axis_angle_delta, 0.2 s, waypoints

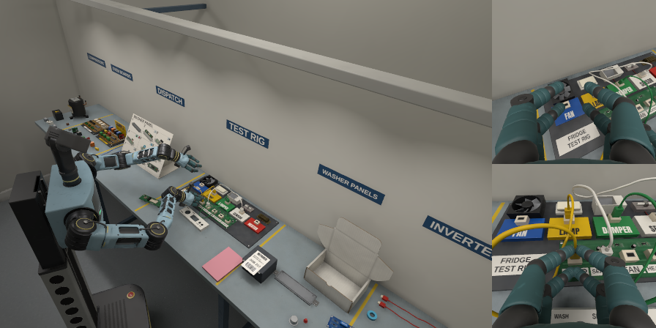R 605 116 52, 74 28 -61, 37 -93 2, 0, tips 19 -6 131, 19 10 132, -19 4 131, -19 -5 131. L 633 246 194, 79 3 -62, 4 -100 0, 28, tips 18 22 131, 19 -22 131, -19 -21 131, -19 21 131. Base. Camera 279 -1179 1219, 35 75 -57, 92 -39 5

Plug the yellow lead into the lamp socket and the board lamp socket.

right position: 0.1 0.1 -1.2; rotation: -0.29 0.96 -0.01 0.5; gripper: 0.0; thumb: 0.0 2.5 -1.6; index: 0.0 -3.8 -2.7; middle: 0.0 -3.6 -2.9; ring: 0.0 3.6 -2.8
left position: 0.1 0.0 -0.1; rotation: -0.40 0.92 -0.04 0.1; gripper: 2.8; thumb: 0.1 0.0 0.0; index: 0.0 0.0 0.0; middle: 0.0 0.0 0.0; ring: 0.0 0.0 0.0
base: 0.0 0.0 0.0
